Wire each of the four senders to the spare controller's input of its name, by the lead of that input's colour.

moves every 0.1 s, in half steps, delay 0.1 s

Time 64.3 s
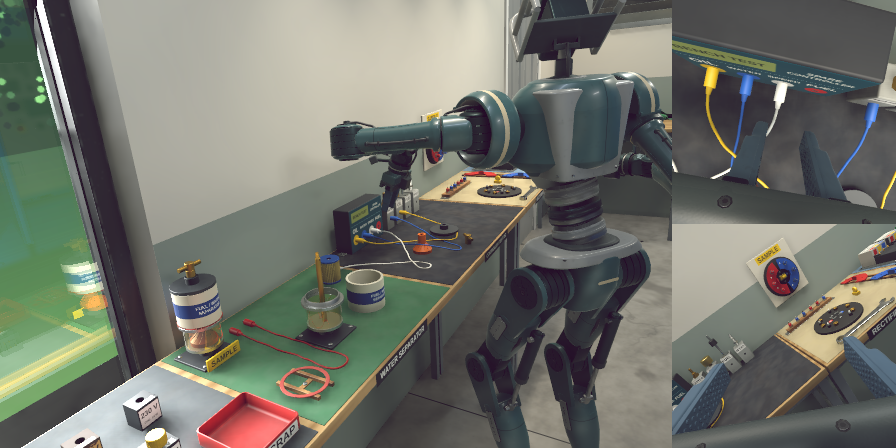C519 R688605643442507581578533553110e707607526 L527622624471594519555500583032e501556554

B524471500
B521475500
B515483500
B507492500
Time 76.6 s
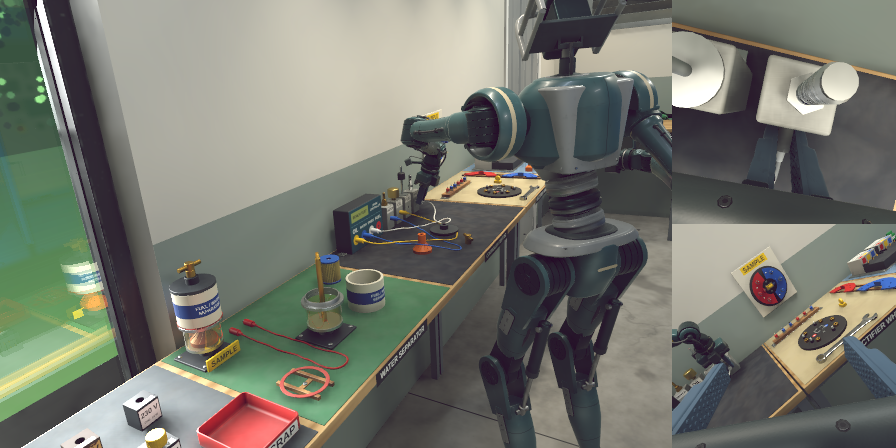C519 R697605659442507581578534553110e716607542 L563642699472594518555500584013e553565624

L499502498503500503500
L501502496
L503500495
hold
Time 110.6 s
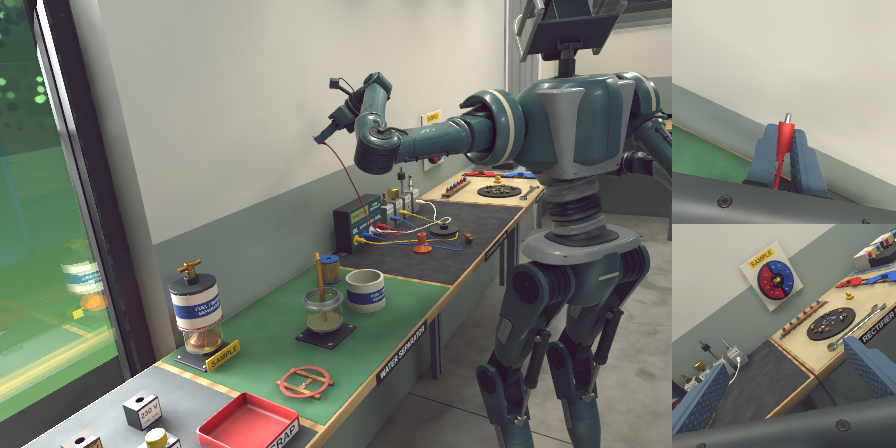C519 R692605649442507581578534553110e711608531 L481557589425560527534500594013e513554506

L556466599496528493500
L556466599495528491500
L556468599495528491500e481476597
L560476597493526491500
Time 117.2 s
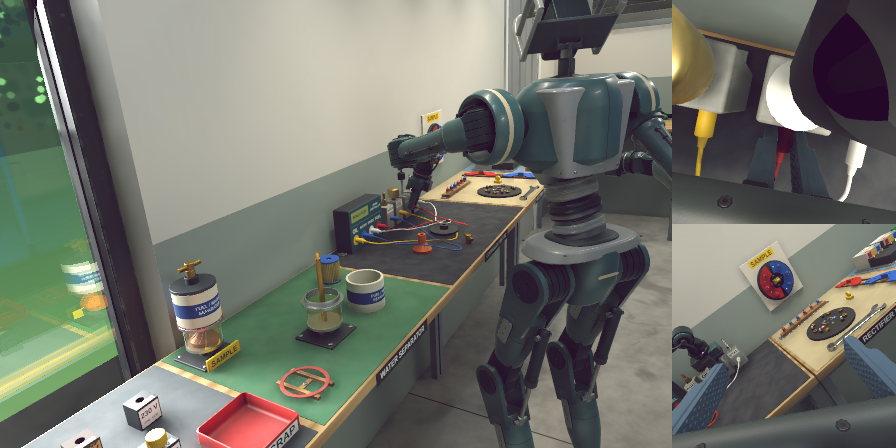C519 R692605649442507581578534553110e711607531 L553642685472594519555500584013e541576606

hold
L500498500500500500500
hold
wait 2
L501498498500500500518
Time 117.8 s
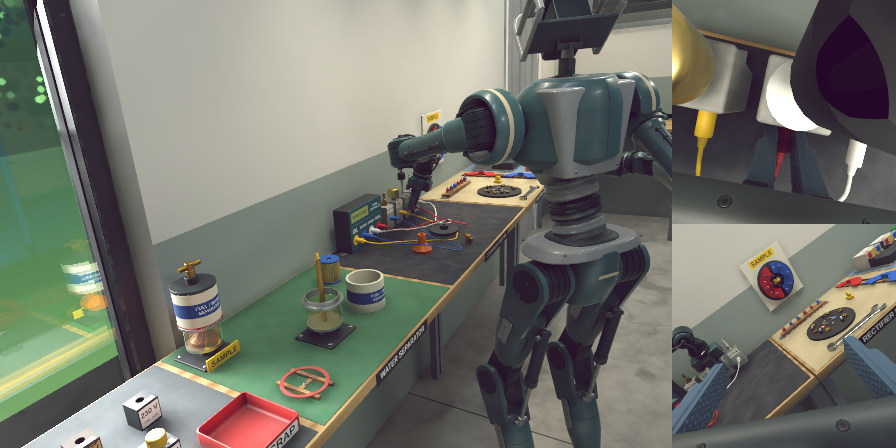C519 R692605649442507581578534553110e711607531 L553642685472594519555500584013e541576606

hold
hold
hold
L502496499
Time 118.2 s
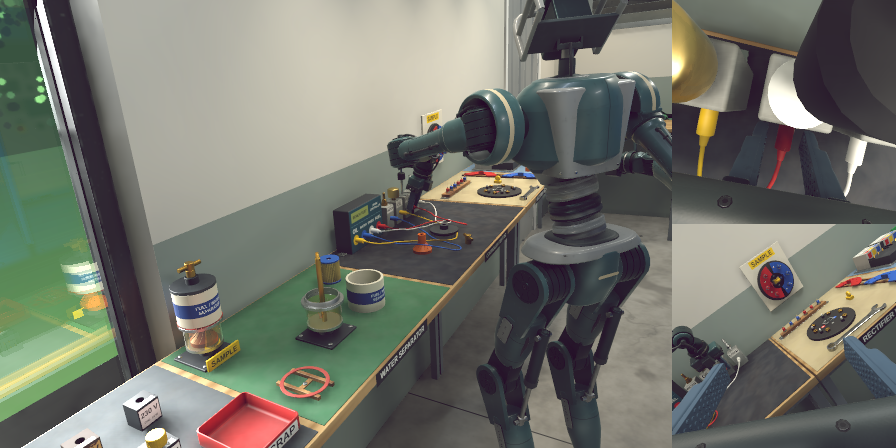C519 R692605649442507581578534553110e711607531 L553642684472594519555500584031e541576606

L509482493
L515464487498498501500
L520446484
L528432482500500500500
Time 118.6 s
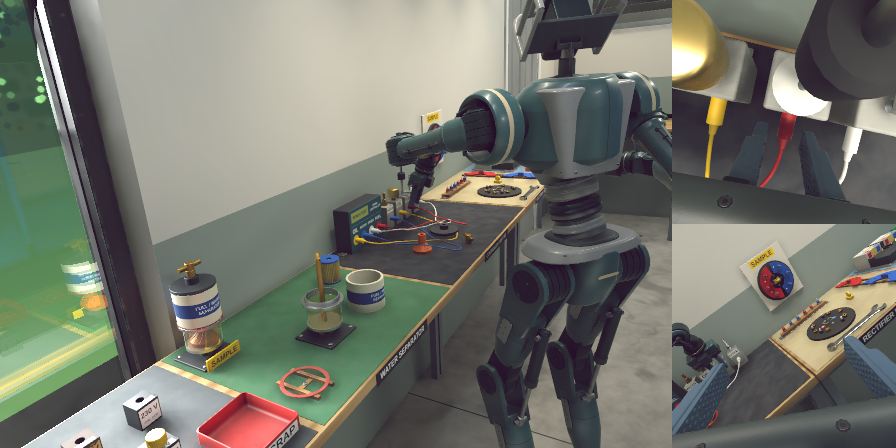C519 R692605649442507581578534553110e711607531 L556637683471594518554501584031e540574606

L537422477
L544420471
L551426465
L552436465
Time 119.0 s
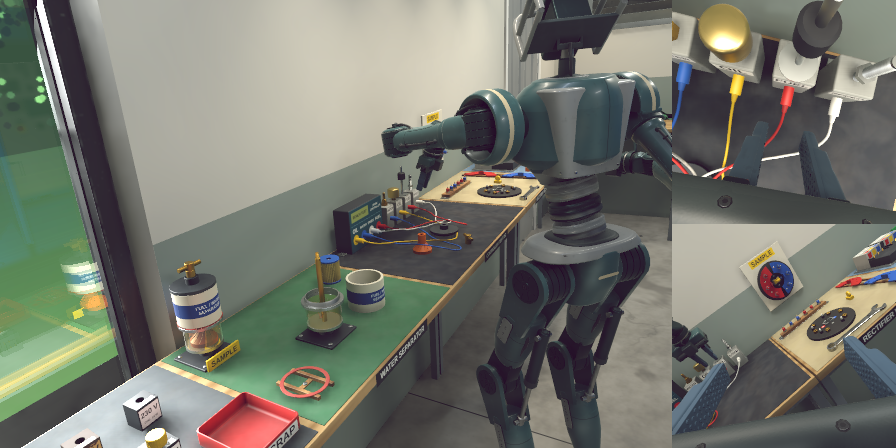C519 R692605649442507581578534553110e711607531 L564621677472594519554500584031e537567606

L549448468
L542462472
L531474479
L519484486
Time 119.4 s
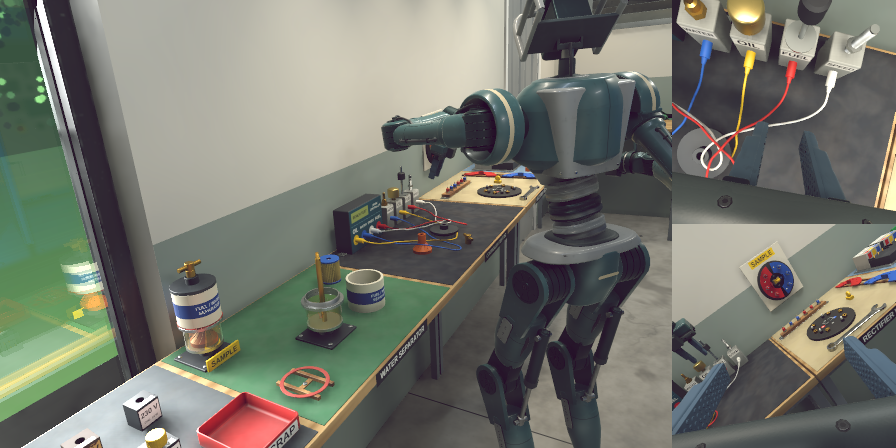C519 R692605649442507581578534553110e711607531 L574611671472594518554500584031e537563607

L509494493
hold
hold
hold
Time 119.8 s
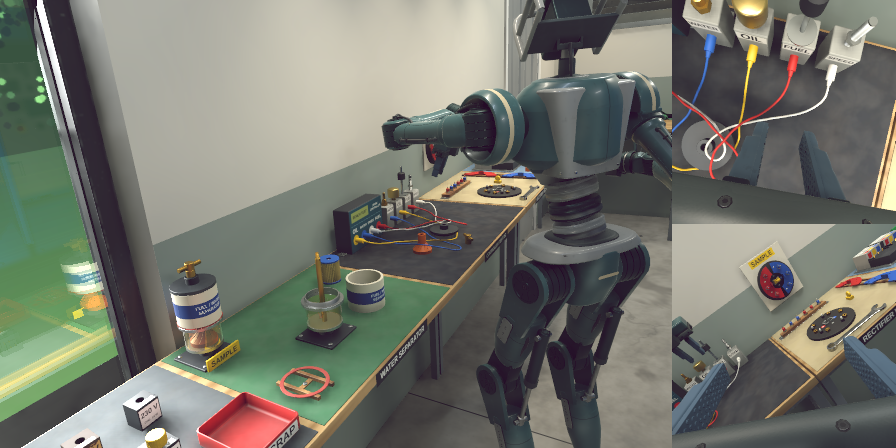C519 R692605649442507581578534553110e711607531 L575609670472594518554500584031e538562607

hold
hold
hold
hold
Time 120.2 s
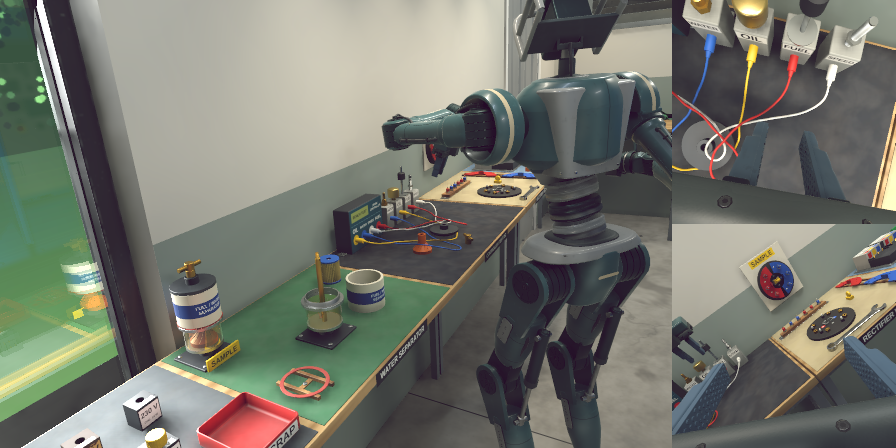C519 R692605649442507581578534553110e711607531 L575609670472594518554500584031e538562607

hold
hold
hold
hold
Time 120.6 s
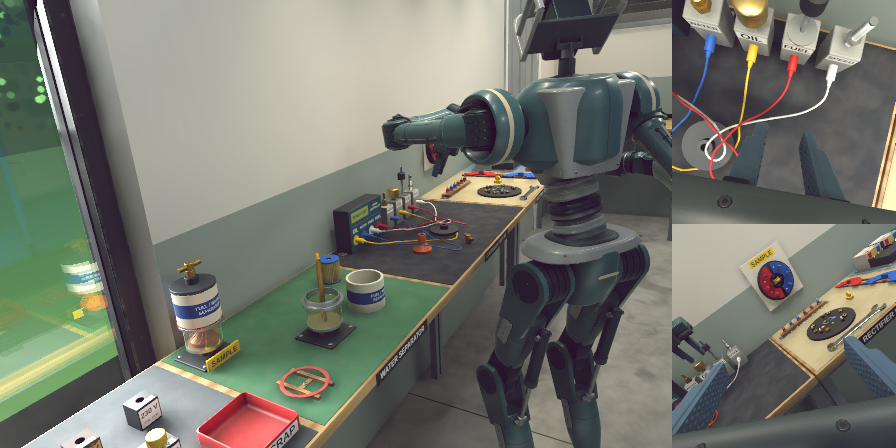C519 R692605649442507581578534553110e711607531 L575609670472594518554500584031e538562607

done
